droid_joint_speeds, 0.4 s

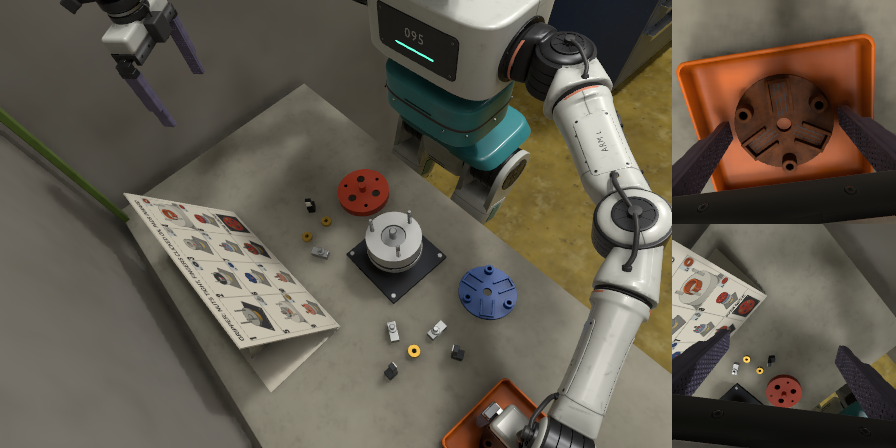R joints 127 22 -105 50 -63 111 -97, 541 -226 362, 0 0 -100, -82 -58 0, 128. L joints 90 55 -107 39 -77 79 -19, 523 588 18, 0 0 -100, -4 -100 0, 128. Torso joints 367. Base. Camera 654 481 866, -22 -47 -86, -74 65 -16

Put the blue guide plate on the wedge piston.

[0.00, 0.00, 0.00, 0.00, 0.00, 0.00, 0.00, 0.00, 0.24, 0.13, 0.00, 0.27, -0.11, 0.18, 0.14, 0.00, 0.000, 0.000, 0.000, 0.000]
